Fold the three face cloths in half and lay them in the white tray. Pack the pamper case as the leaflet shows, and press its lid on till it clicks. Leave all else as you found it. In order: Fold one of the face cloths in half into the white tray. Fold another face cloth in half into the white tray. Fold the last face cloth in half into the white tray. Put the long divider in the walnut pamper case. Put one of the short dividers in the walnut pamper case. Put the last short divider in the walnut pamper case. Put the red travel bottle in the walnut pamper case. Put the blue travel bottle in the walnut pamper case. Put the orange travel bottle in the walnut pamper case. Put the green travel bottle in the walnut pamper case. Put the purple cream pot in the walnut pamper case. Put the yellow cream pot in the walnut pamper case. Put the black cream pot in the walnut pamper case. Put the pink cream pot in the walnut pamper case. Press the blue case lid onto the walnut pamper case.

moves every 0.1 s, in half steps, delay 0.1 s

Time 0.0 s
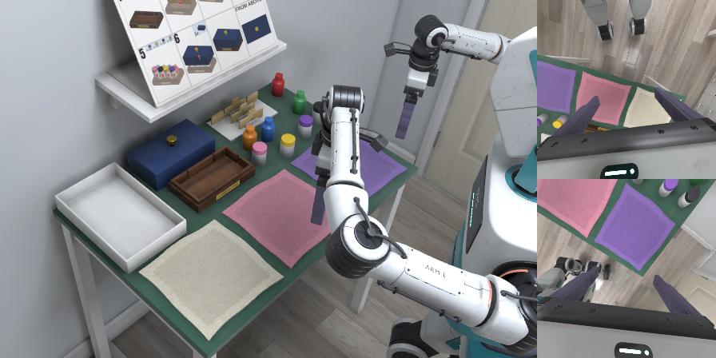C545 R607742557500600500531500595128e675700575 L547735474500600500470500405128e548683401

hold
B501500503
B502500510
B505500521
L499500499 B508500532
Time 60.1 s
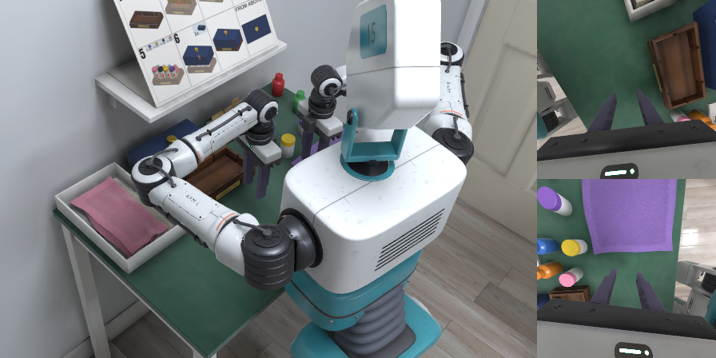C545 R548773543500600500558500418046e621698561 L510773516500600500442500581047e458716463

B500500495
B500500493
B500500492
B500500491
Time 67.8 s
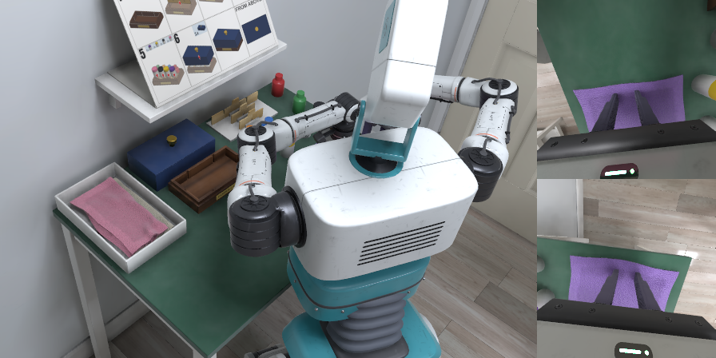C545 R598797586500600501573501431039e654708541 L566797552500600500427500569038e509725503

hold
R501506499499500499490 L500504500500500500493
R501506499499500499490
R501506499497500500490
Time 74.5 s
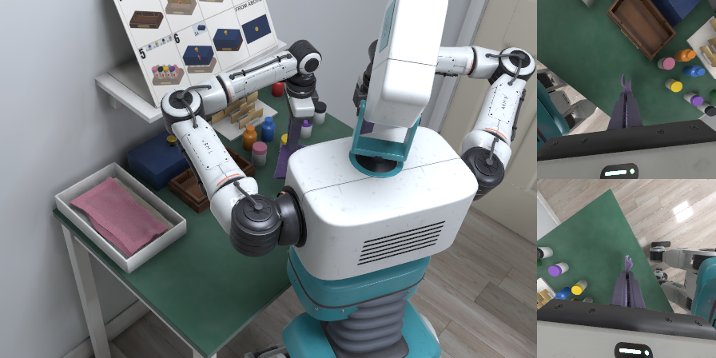C545 R578750540500600500517500401004e653685539 L532750532500600500484500599004e469696494

hold
hold
B500500503
B500500514
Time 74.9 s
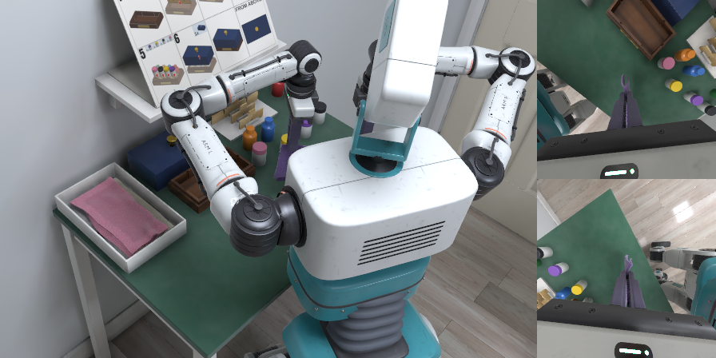C545 R578750540500600500517500401004e652685539 L532750532500600500483500599004e469696494

B500500528
R497500500 L497500500 B500500542
L496500498 B500500554
B500500563
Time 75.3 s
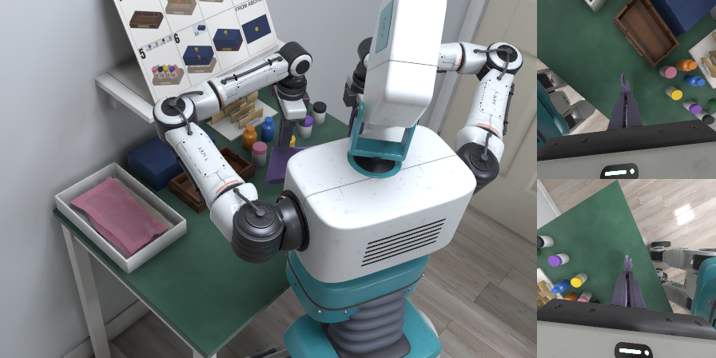C545 R567750541500600500526500404004e639685548 L522750528500600500474500597004e462696481

B500500568
R500500500500498500500 L500500500500498500500 B500500570
B500500570
B500500566
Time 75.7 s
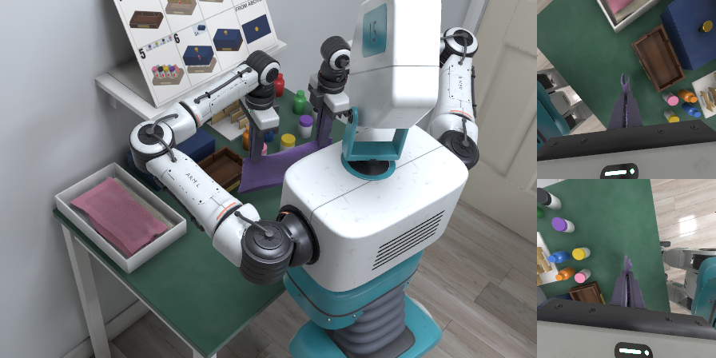C545 R545750538500600500546500411004e614685561 L504750516500600500454500589004e455696457

B500500559
B500500550
B500500538
B500500523
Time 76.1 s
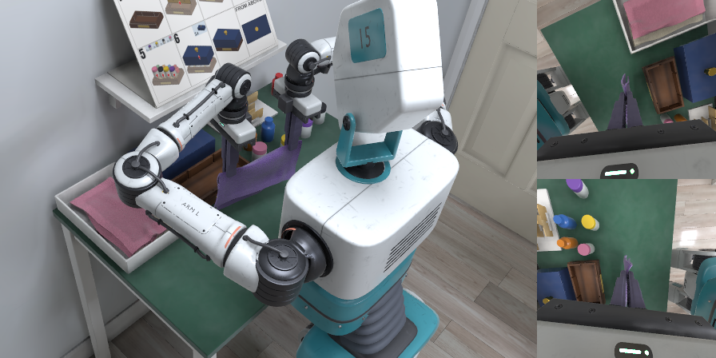C545 R528750532500600500561500421004e594685566 L491750504500600500439500579004e454696439

L501500501 B500500509
R501500501 L503500503
hold
hold
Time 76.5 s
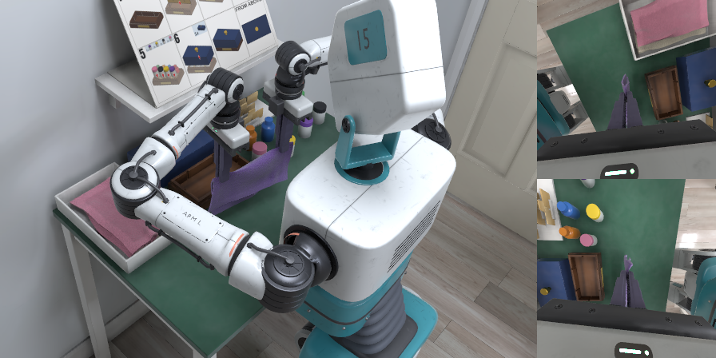C545 R526750531500600500563500422004e592686567 L490750502500600500437500578004e454696438

hold
hold
hold
hold
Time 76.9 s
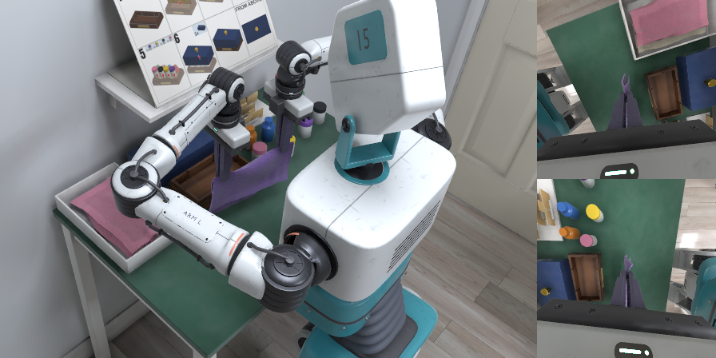C545 R526750531500600500563500422004e592686567 L490750502500600500437500578004e454696438

hold
hold
hold
hold
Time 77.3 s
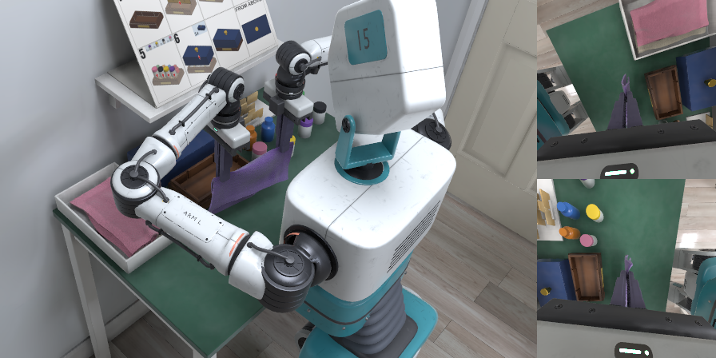C545 R526750531500600500563500422004e592686567 L490750502500600500437500578004e454696438

hold
hold
hold
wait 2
R489500480500506503500 L482500490500506500500
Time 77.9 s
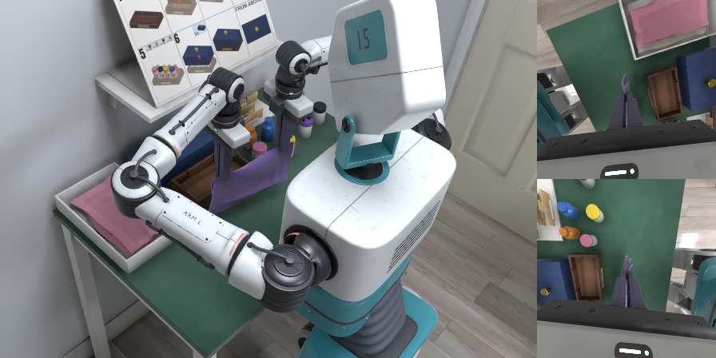C545 R526750531500600500563500422004e592686567 L490750502500600500437500578004e454696438

R474500458498512504500 L461500476501512501500
R458500438500518506500 L440500465501518501500
R450500426500524508500 L426500459500524503500
R446500425498528510500 L423500462500528503500
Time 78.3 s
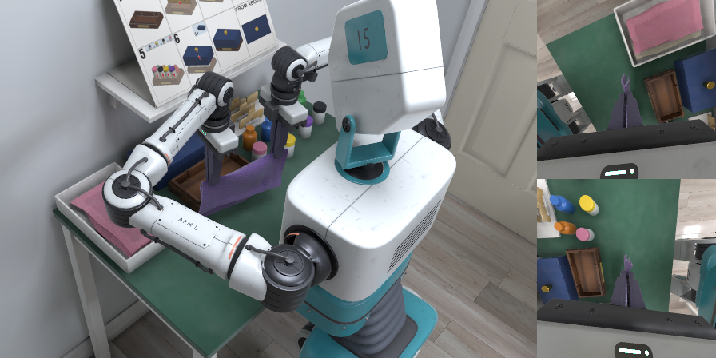C545 R519750521497600500554502416004e581683564 L480750496499600501446499584004e449698427

R444498429498528510500e432476471 L425500466501528504500
R446498433498528510500 L429500471501526504500
R447500437498528510500 L430500475501526504500
R448500442498526510500 L434500482501528504500
